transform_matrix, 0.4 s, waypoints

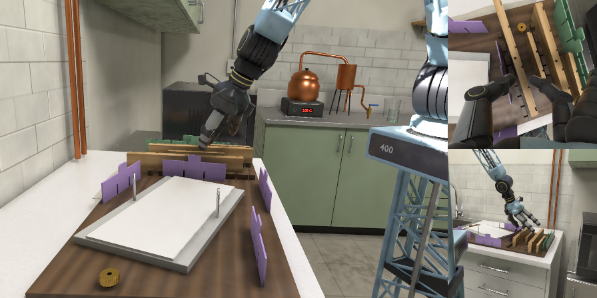R 524 -342 117, 29 -35 -89, -69 -72 6, 27, tips 0 -26 176, 30 125 157, 0 24 178, -30 124 157. Camera 865 461 331, -42 -87 -26, -90 42 6
matrix: 0.661 -0.694 0.286 0.524 -0.604 -0.718 -0.345 -0.342 0.445 0.055 -0.894 0.117; gripper: 0.027; thumb: 0.000 -0.026 0.176; index: 0.030 0.125 0.157; middle: 0.000 0.024 0.178; ring: -0.030 0.124 0.157

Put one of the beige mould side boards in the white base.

matrix: 0.793 -0.430 0.431 0.506 -0.355 -0.902 -0.247 -0.446 0.495 0.043 -0.868 0.107; thumb: 0.000 -0.025 0.176; index: 0.030 0.124 0.156; middle: 0.000 0.023 0.178; ring: -0.030 0.124 0.158
